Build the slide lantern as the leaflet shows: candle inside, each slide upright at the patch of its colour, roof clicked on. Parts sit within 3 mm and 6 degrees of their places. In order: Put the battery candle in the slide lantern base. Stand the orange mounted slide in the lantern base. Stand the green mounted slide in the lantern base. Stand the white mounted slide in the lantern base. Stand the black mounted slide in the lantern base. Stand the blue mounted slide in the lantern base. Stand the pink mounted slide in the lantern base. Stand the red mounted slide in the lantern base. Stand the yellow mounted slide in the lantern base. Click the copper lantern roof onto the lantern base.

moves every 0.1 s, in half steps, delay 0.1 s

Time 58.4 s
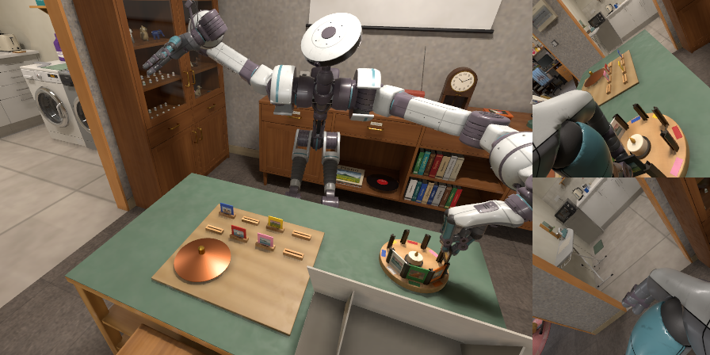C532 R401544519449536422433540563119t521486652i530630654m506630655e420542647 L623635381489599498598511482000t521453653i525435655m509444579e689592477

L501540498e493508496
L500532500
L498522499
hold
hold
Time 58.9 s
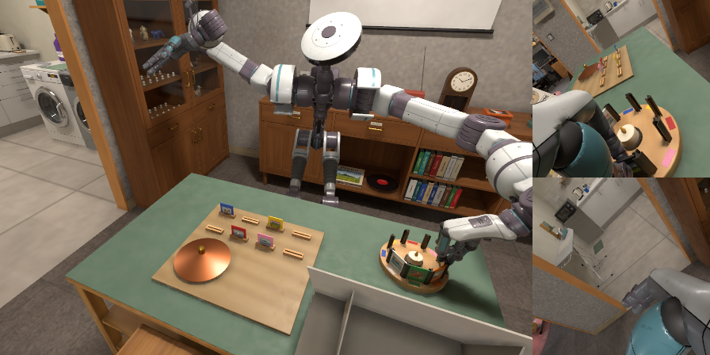C532 R401544519449536422433540563119t521486652i530630654m506630655e420542647 L623643380491600501598509482000t521454653i525435655m509444579e686595476

L500500500
Lt501493498i501506498
L500502500t500498499i500502499
L500504500t500501500i500499500
hold
Lt500501500i500499500
L500498500i500499500
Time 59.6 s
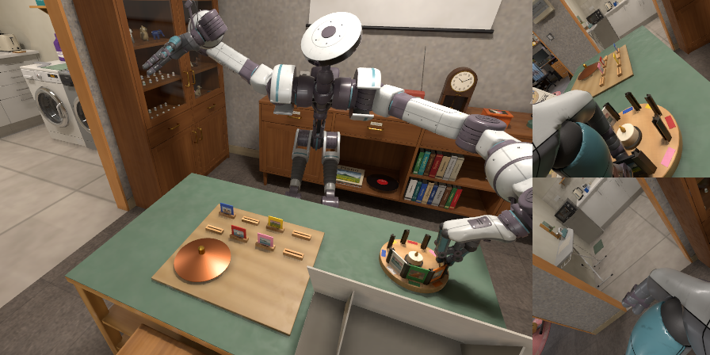C532 R401544519449536422433540563119t521486652i530630654m506630655e420542647 L623644380491600501598509482000t521455653i525434655m509444579e687595476

L500494500t500503500i499497500
L500474500t501507500i499491500m500501504
L493456502500498500500t500507500i499491500m500500507
L466446512498494499500t500504500e511472507
L435450526494488500500t499500500m500500503
L409460538487480501500t500498500m500502505
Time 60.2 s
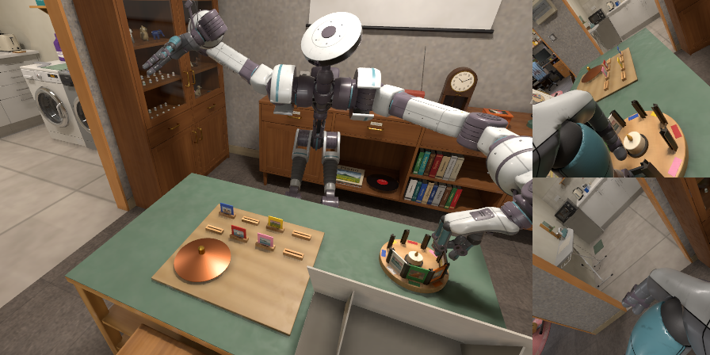C532 R401544519449536422433540563119t521486652i530630654m506630655e420542647 L620637381491600500598509484007t521462653i524425655m509445585e687592476

L399476546480476505500m500502505
L392488548477474508500m500500506e548496537
L392496550476472512500m500500503e543494534
L390498550478470515500m500499502e532494527
L390502550481470516500e520496518
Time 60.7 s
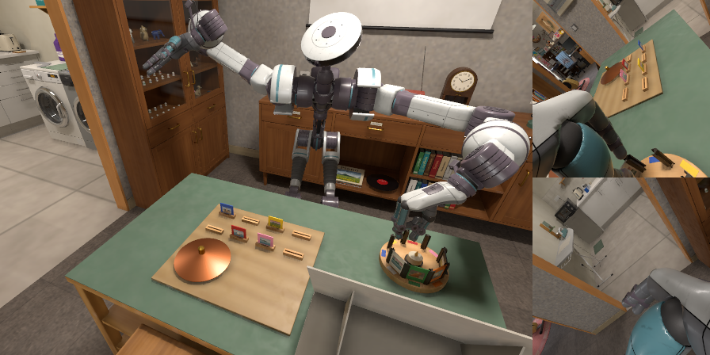C532 R401544519449536422433540563119t521486652i530630654m506630655e420542647 L595631391489598483599511503005t521461653i524424655m509446592e697589483

L390500548489468518500e507490506
L391502546497468518500m500500501e490486491
L391500544502468517500e473482478
L392500542504468516500
L391500544507466514500e455516466
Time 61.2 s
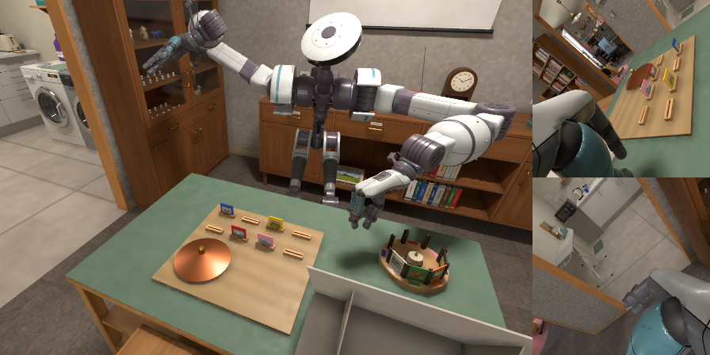C532 R401544519449536422433540563119t521486652i530630654m506630655e420542647 L567631402484595472592524529005t521461653i524424655m509446593e696585483

L391502544507464512500e445536459
L390500541507464512500e432536453
L388500541507464514500e418530450
L388500541505464514500e408530449
L387500543505464512500e398530448
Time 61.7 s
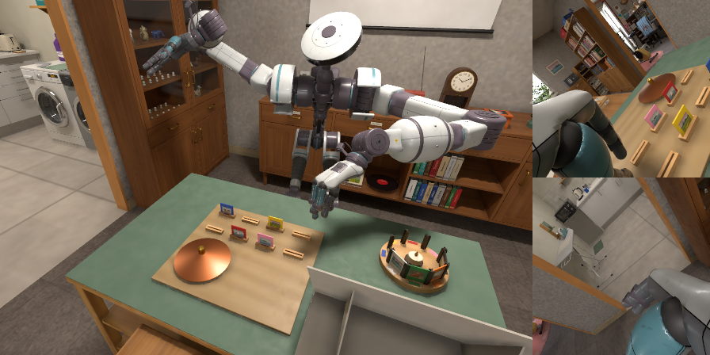C532 R401544519449536422433540563119t521486652i530630654m506630655e420542647 L540630412482595474576531557005t521461653i524424655m509446593e681590472

L387498543506464510500e381526450
L387500543508464508500e376520453
L386498540511466507500e362510458
L386502540514466502500e351502463
L386498540516466496500e338490472
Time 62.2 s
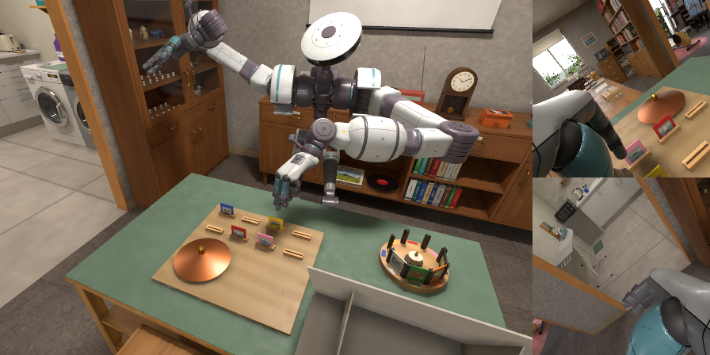C532 R401544519449536422433540563119t521486652i530630654m506630655e420542647 L511630423481595476552531580005t521461653i524424655m509446593e652596460

L386500542519468492500e335486482
L384502542519470491500e330468493
L386504540518472488500e334462504
L393504538511476488500e348470514
L404512535507480489500e366490521
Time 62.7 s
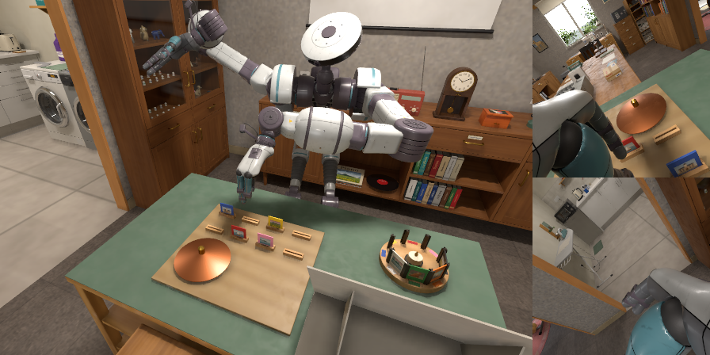C532 R401544519448536422433540563119t521486652i530630654m506630655e420542647 L483631434491599488529514595005t521461653i524424655m509446593e611591456

L431518525503486495500e404502518
L461522515501492498500e449508512
L486518505
hold
hold
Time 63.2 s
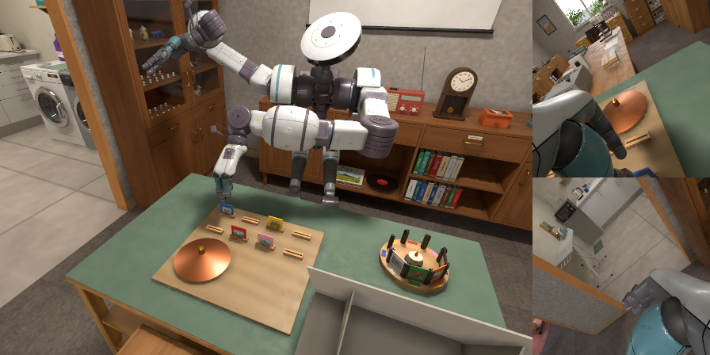C532 R401544519449536422433540563119t521486652i530630654m506630655e420542647 L468635440497600491519509598005t521461653i524424655m509446593e590590460

L500500500500500500500
L500502500
L499514502
L499528502
L499540502
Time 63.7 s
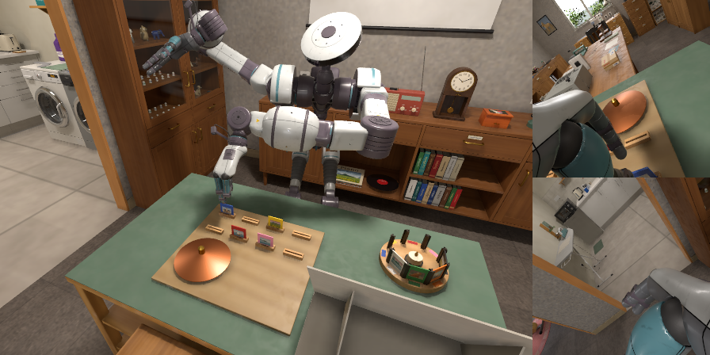C532 R401544519449536422433540563119t521486652i530630654m506630655e420542647 L468636440497600491519509598005t521461653i524424655m509446593e590591460

L498542499i500501500
L500536500t500496500i500505500e502516501
L500526500e502508501
L500514500t500496500i501505500
Lt500496500i501505500
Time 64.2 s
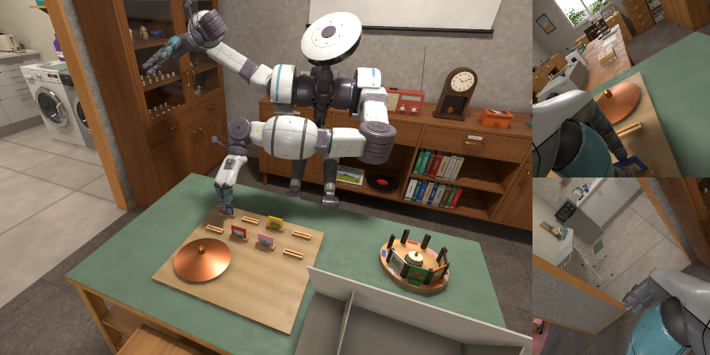C532 R401544519449536422433540563119t521486652i530630654m506630655e419542647 L468645440497600491519509598001t521458653i524427655m509446593e590596460

Lt500496500i501505500
Lt500496500i501505500
Lt500496500i500504500
Lt500499500
L500498500t500496499i500506498m500500498
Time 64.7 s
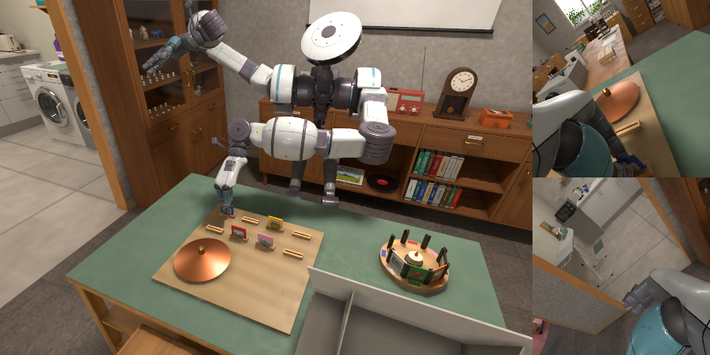C532 R401544519449536422433540563119t521486652i530630654m506630655e419542647 L468646440497600491519509598000t522453653i525433656m509446593e590596460

L500484500t501493497i502509496m500501496
L502464501t501490497
L509442498500504500500t501489496i501505497m500500496
L520428495498510501500t501489497i500503498m500500496e529460491
L546426483492518506500m500500496e571460483
